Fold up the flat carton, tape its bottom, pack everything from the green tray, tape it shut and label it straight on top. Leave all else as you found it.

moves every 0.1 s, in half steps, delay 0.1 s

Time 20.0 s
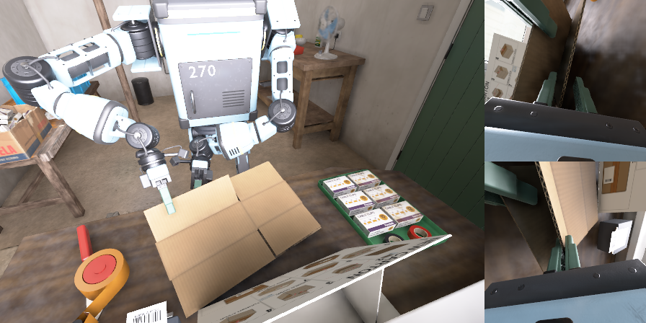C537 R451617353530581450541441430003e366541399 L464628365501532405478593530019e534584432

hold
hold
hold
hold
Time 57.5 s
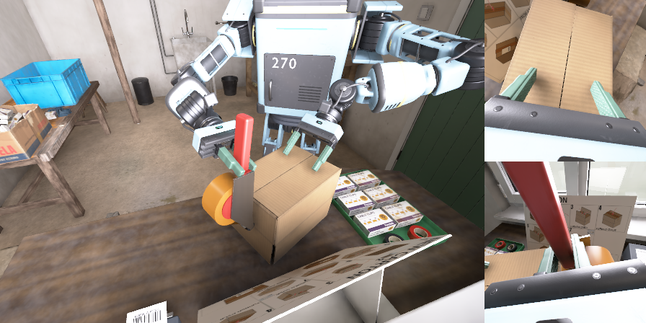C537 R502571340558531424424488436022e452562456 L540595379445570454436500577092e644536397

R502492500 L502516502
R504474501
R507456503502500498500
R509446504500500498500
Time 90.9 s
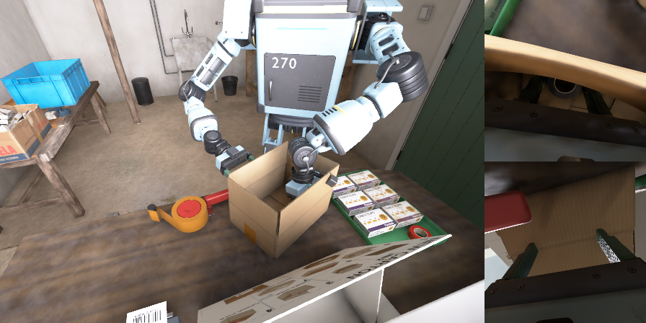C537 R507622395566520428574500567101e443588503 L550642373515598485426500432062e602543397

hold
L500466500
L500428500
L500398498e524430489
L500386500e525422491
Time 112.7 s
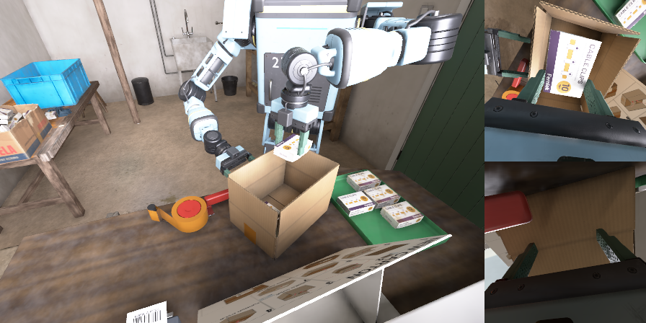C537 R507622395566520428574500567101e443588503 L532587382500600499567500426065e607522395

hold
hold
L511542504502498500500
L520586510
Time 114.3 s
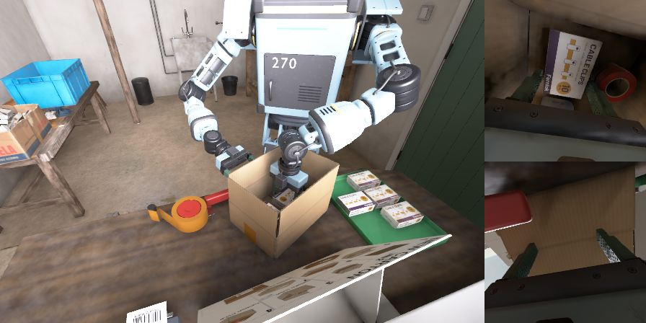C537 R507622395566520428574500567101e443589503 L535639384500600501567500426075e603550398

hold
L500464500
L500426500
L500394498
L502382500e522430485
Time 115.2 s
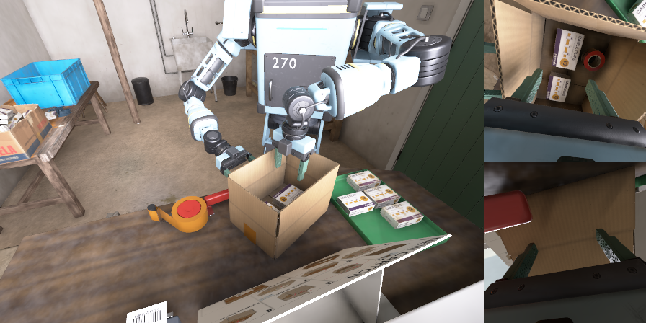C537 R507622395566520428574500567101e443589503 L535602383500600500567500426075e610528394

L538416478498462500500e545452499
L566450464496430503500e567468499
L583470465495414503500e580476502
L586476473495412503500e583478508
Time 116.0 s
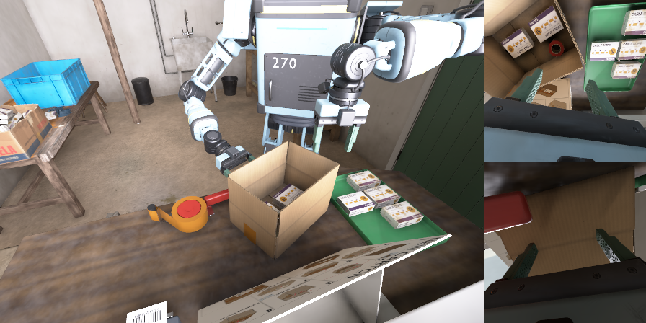C537 R507622395566520428574500567101e443589503 L564584375499600492598502518078e641517397

L580536511496412503500e565514520
L578550513499412504500e561522520
L574562514499412504500
L568570513499412506500
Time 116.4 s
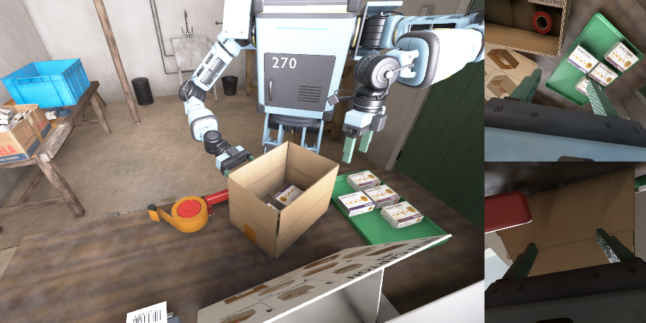C537 R507622395566520428574500568101e443588503 L581592377502600491567505574078e654521401

L560584514503414505500
L552588514505418507500e534540516
L542584514507426507500e523536514
L531576514507436505500e516534511
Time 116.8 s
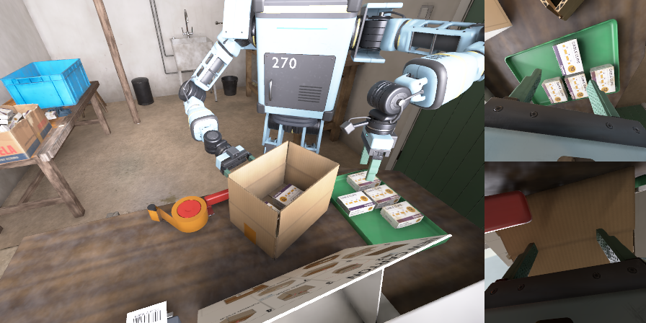C537 R507622395566521428574500567101e443589503 L594610381502600495510505599078e662530405

L525566511507446505500
L521562512507456503500
L511536506502474502500
hold
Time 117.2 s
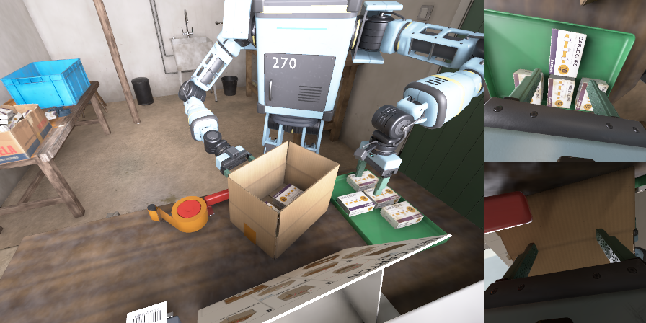C537 R507622395566520428574500567101e443589503 L599624383501600501473500596078e664536406

hold
L500500500500500500500
L500506500
L497528496
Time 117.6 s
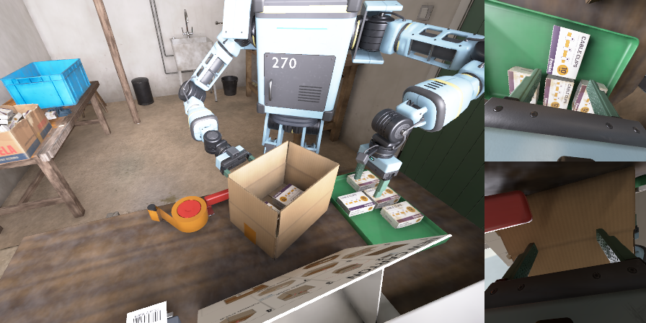C537 R507622395566520428574500567101e443588503 L599625383500600500471500596078e664537407

L493552493500502502500
L493558495
L498552498
L500548500e482518493
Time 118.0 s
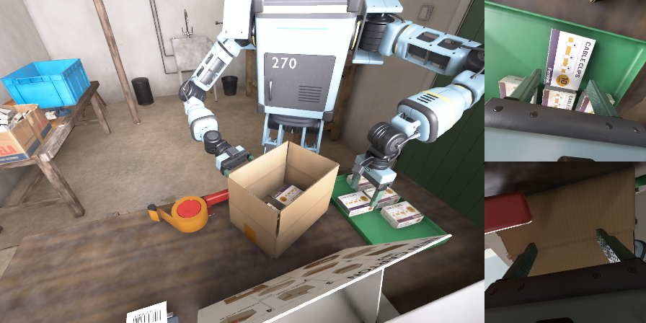C537 R507622395566520428574500567101e443589503 L598636382500600501472499596078e660542405

L500544500500500500477
L500526500
hold
hold
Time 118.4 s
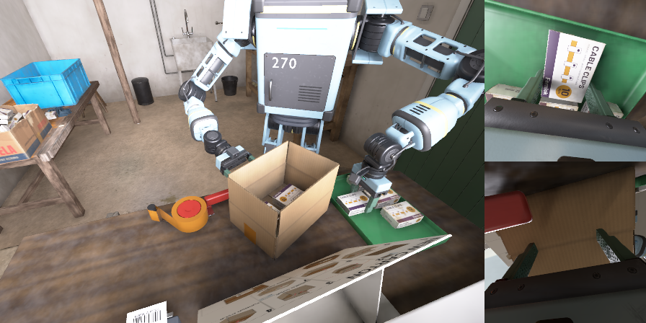C537 R507622395566520428574500567101e443588503 L598642382500600500472499596065e658544404

L500496500
L500464498
L500426488498498500500
L495408464492496502500
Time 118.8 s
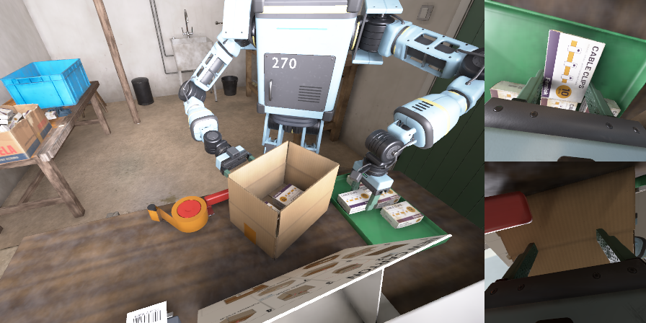C537 R507622395566520428574500567101e443589503 L598634381499600500472500596065e660541405

L490408439486494503500
L481402426483492505500e501456496
L473396428483488507500e497454495
L460390445487486509500e488458492
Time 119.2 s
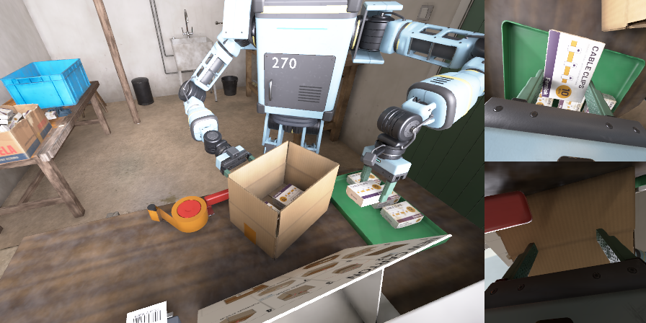C537 R507622395566520428574500567101e443589503 L594613367496599488466510593065e661532405

L445390462492484510500e479460488
L427396482496482511500e464462481
L412408497502480510500e448464476
L396426511505478507500e425470470
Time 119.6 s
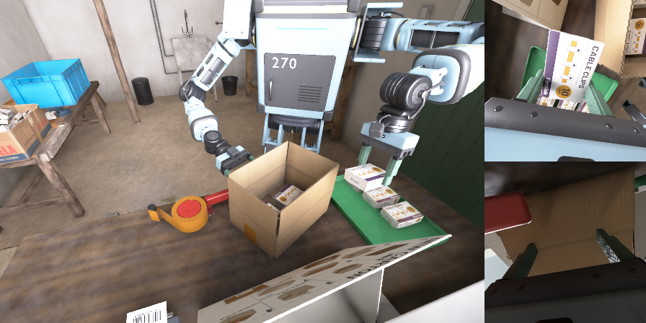C537 R507622395566520428574500567101e443589503 L579591362491598485453509588065e654524401

L385448517511476504500e403478466
L378476520514476499500e385488468
L374498521516476497500e372500473
L377512518515480495500e366510484
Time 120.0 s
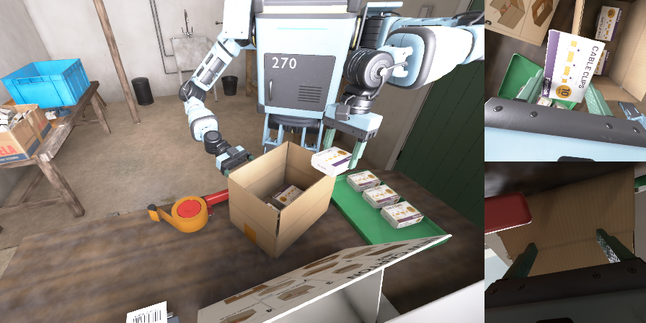C537 R507622395566520428574500567101e443589503 L553585366493599493437501578065e630521394

L385522517513486493500e369518496
L397520515509492494500e381516506
L409520512505496495500
L420512510501500496500
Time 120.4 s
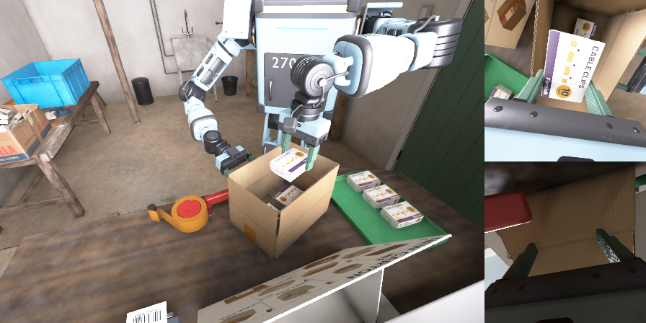C537 R507622395566520428574500567101e443589503 L529589370499600500432499573065e604525395

L429504510502504498500
L456500507
hold
hold
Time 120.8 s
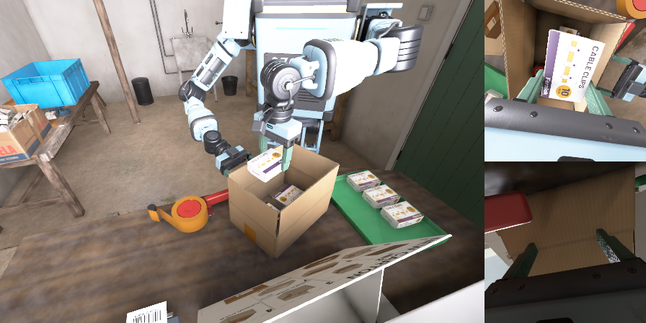C537 R507622395566520428574500567101e443588503 L521589371500600501433499574065e592526398

hold
hold
hold
L493538495498500498500
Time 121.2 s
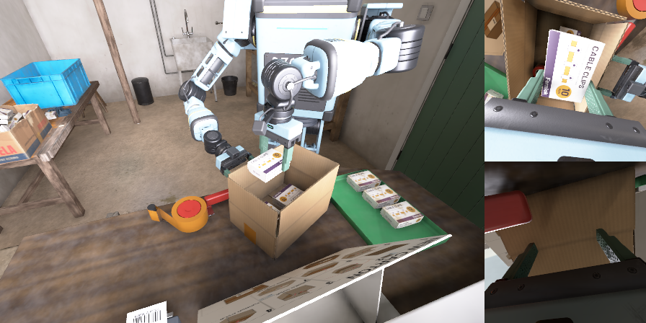C537 R507622395566520428574500567101e443589503 L521590371500600501433499574065e593526398

L488576490
L489598494e476550511
L495594497e484546509
L500596500e486552511
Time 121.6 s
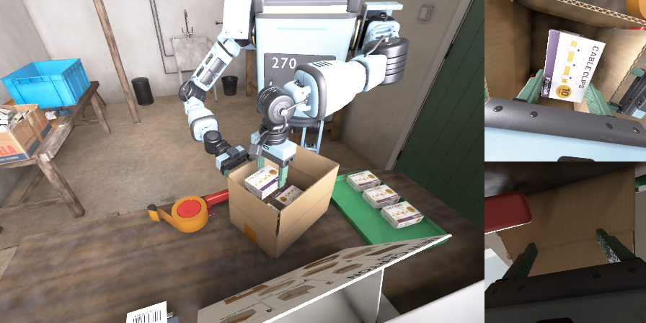C537 R507622395566520428574500567101e443589503 L519608369501600500433500574065e588536400

L502596500e483556516
L500590500e482554520
L500582500e480550522
L500568502e480540520
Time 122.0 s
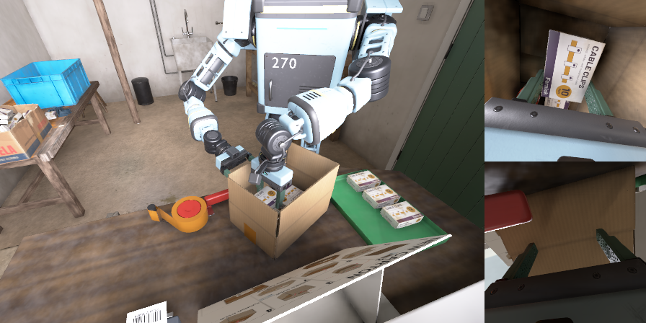C537 R507622395566520428574500567101e443588503 L519627369500600500433500574065e583548404

L500548500498500500510
L498522500
L500508500500500500500
hold
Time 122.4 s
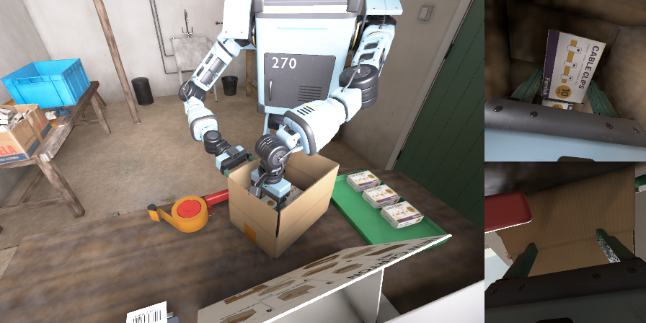C537 R507622395566520428574500567101e443588503 L519634369500600499433501574075e581552407

hold
hold
L500464500
L500424500
L500390498
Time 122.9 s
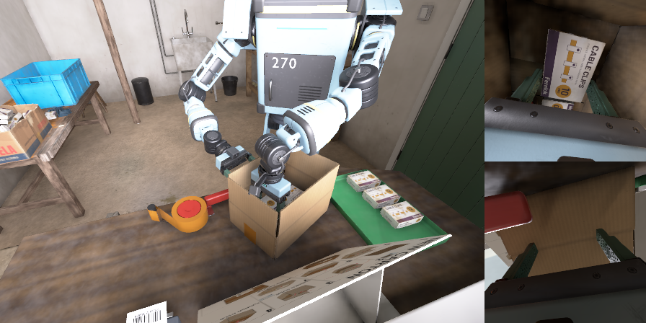C537 R507622395566520428574500567101e443588503 L519629369500600499433501574075e584547404

L500380500e527426474
L500370500e522422479
L505374503e524426485
L529388513502504498500
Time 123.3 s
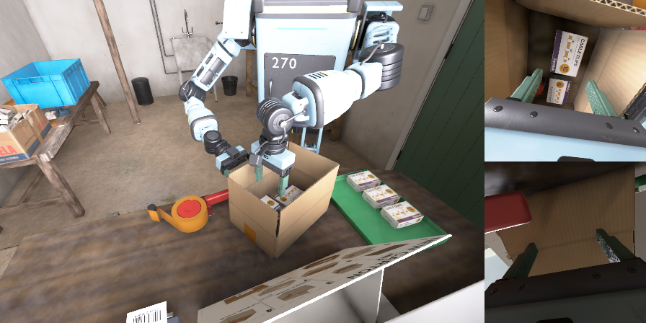C537 R507622395566520428574500567101e443589503 L519603369500600499433501574075e590531399

L558410523501508496500
L587434536503512495500
L607454544505516493500e609460482
L618476550504516491500e612470490
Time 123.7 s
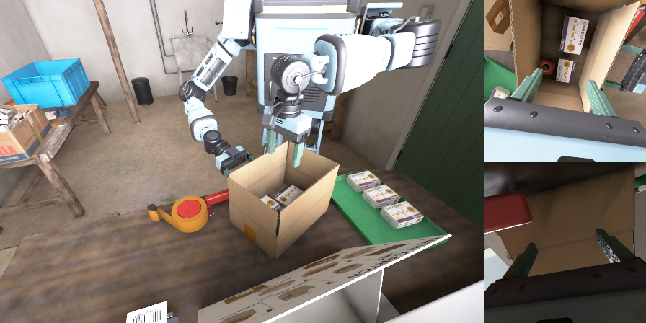C537 R507622395566520428574500568101e443589503 L533585375503600500438502579075e609521394

L620494551504516491500e611482496
L620514551506516491500e609496503
L620530549506516491497
L614544549505516493497
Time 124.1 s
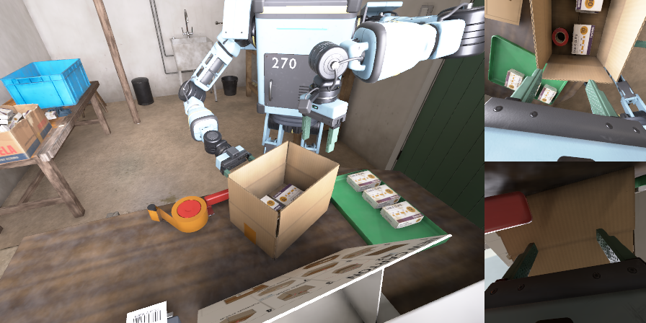C537 R507622395566520428574500567101e443589503 L559585386509600502448503586075e632519395

L609560547505516493500
L603572545507514493500
L594576540507512493500e567530521
L585578536505512493500e558528523
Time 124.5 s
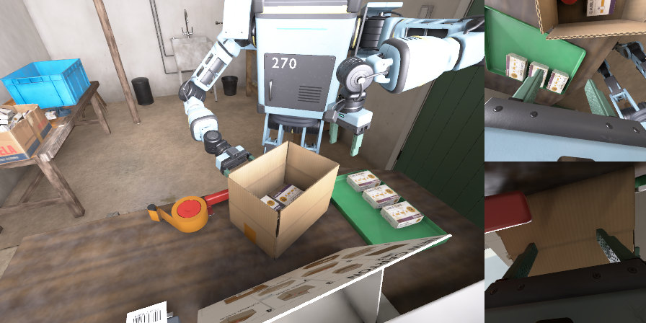C537 R507622395566520428574500568101e443589503 L581598396514599504458502591072e650525399

L576578532503512493500e549532523
L567574527503508495500e543532520
L560572527504506497500
L553566522502506498500
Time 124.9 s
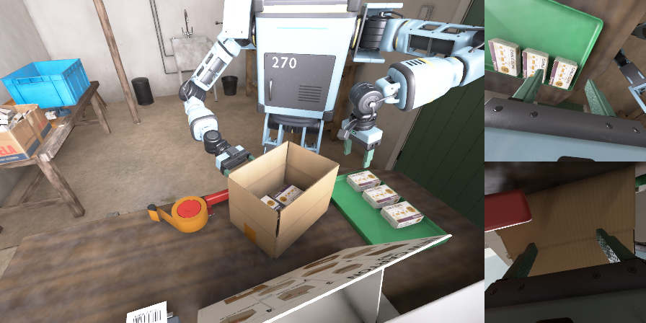C537 R507622395566521428574500567101e443589503 L597615403518598506465501594072e660533404

L545558520502508498500
L527536513502504498500
hold
L500500498
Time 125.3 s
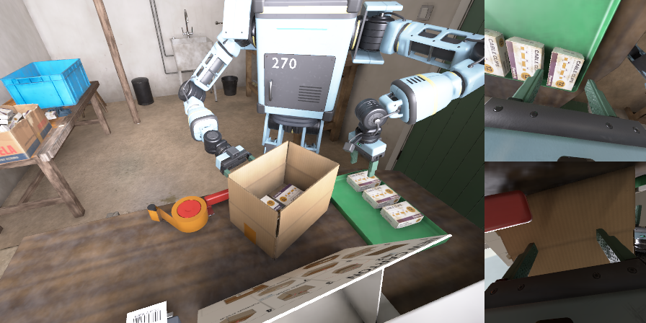C537 R507622395566520428574500567101e443589503 L605624406520598506469500595072e663536406

hold
L500504500
L505524503500502500500
L507544505502504500500
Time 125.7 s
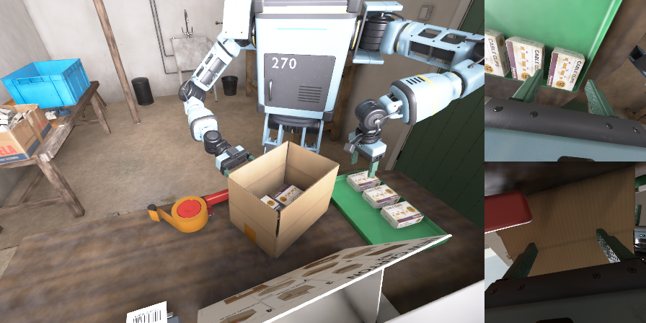C537 R507622395566520428574500567101e443589503 L605625406520598506469500595072e663537406

L509554504502504500500
L509552502
L511552504e492520500
L511548504498500500483e492516500
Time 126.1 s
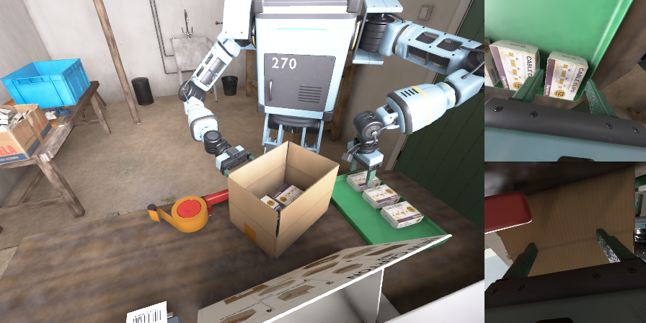C537 R507622395566520428574500567101e443589503 L607638407520598507471500596072e661542406

L506530501
L502510502500500500500
hold
L500498500
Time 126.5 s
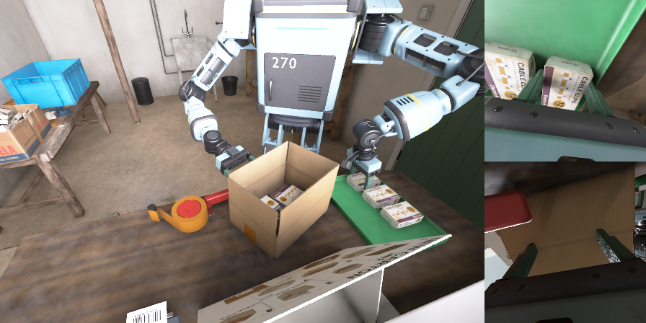C537 R507622395566520428574500567101e443589503 L608641407520598506471500596065e660544406

L498466500
L493426497
L474402491500496500500
L454398485500492500500
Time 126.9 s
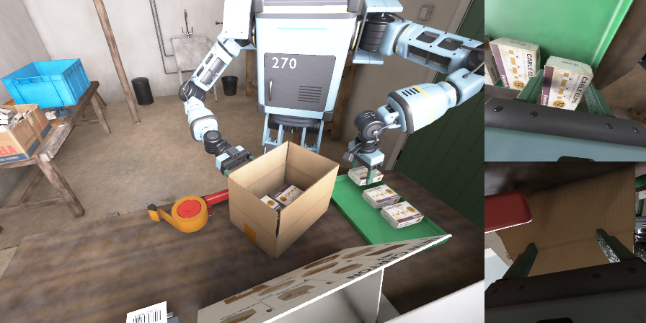C537 R507622395566520428574500567101e443588503 L606628406520598506470500595065e663538406

L436396478500490500500e465452476
L428396476500488500500e451450471
L421396473500486500500e443452471
L417402474502486500500e435456472
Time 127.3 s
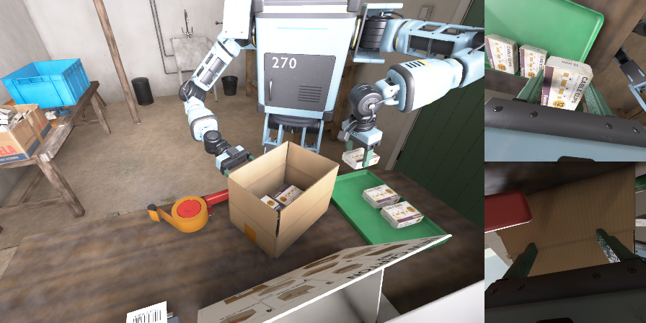C537 R507622395566521428574500567101e443589503 L591606401519598508461500592065e653528401

L411408471500486500500
L404418468500484500500
L395432466500482500500
L389444463500482500500
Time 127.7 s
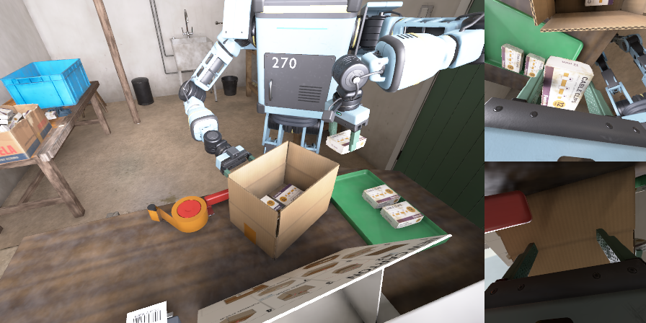C537 R507622395566520428574500567101e443589503 L570588395518598510450500587065e636520395

L386466462500482500500e392486489
L389486463500482500500e389496496
L400506467500482500500e398508502
L413520471498484502500
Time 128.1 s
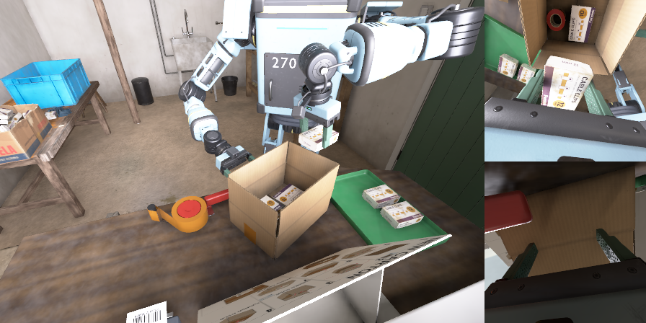C537 R507622395566520428574500567101e443588503 L547584387517598513439500579065e612519394

L425528474498488502500
L438530478500490500500
L465520487
L489508494
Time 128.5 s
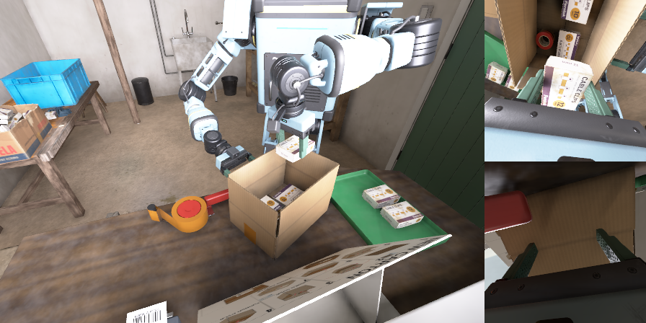C537 R507622395566520428574500567101e443589503 L533589383516598515433500575065e598524396

hold
hold
hold
hold
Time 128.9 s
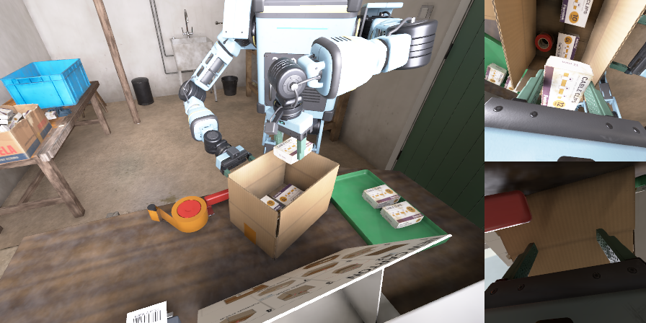C537 R507622395566520428574500567101e443588503 L534589382516598514434500575065e598524396

hold
L502502500
hold
hold
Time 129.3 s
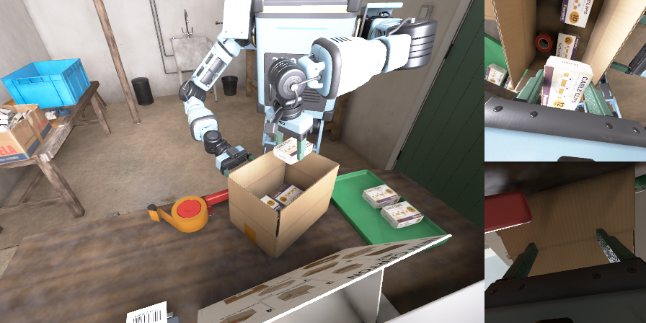C537 R507622395566520428574500567101e443588503 L534589382516598514434500575065e598525396

hold
L498538500
L498576500498498500500
L500598500e492548502
L500592498e489544504
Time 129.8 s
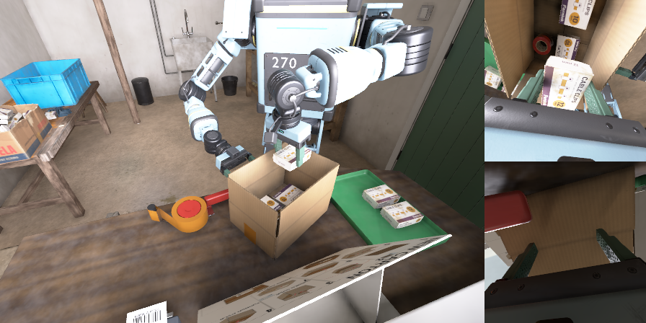C537 R507622395566521428574500567101e443589503 L534600382516598514433500574065e597532397

L498594502e485550509
L498594502e484554511
L500590500e484552513
L500582500e484550513
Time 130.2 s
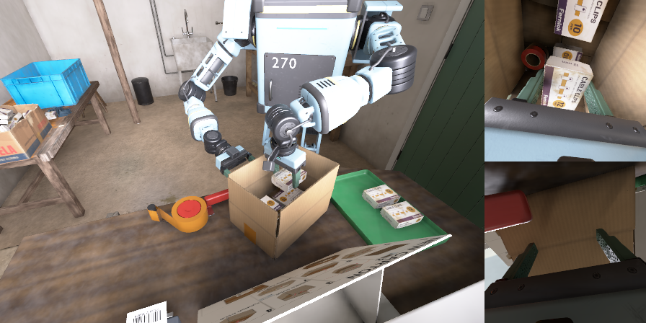C537 R507622395566520428574500567101e443589503 L534621382516598514433501574065e593543399

L500562498e486536513
L500546500500500500510
L500522500
hold
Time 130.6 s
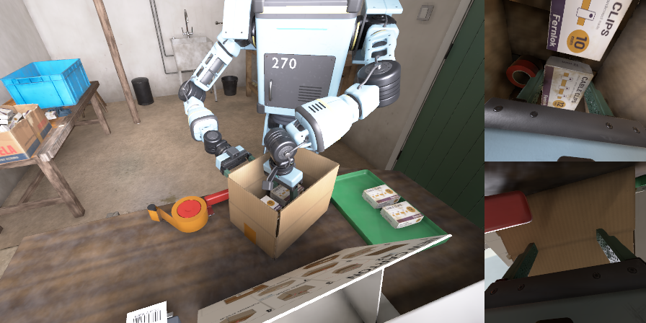C537 R507622395566520428574500567101e443588503 L533633382516598514433500574074e590549401

hold
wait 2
L500500500
L500496500
L500466500
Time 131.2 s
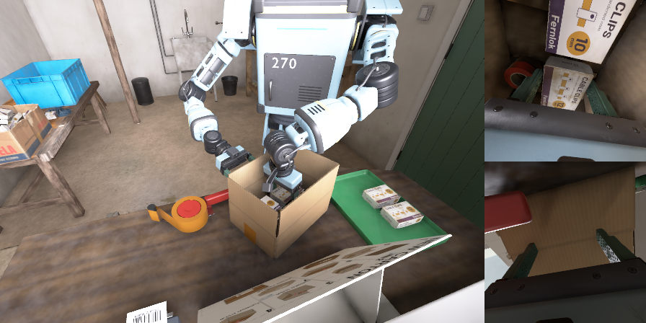C537 R507622395566520428574500567101e443589503 L534633382516598514433501574075e591549401

L500430500
L500398498
L500382500e523428483
L502374500e522422485
